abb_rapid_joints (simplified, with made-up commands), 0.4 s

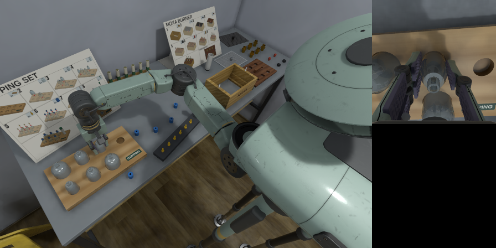R joints 12 100 -88 94 -80 91 -94, 665 311 870, 0 0 -100, -7 -100 0, 36. Torso joints 618. Base. Camera 164 408 1610, 39 -48 -79, -68 -73 11
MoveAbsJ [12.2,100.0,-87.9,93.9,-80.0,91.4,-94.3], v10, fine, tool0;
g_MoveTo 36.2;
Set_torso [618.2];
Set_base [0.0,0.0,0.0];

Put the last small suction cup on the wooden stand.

MoveAbsJ [12.2,99.9,-87.9,94.0,-80.1,91.3,-94.2], v10, fine, tool0;
g_MoveTo 51.4;
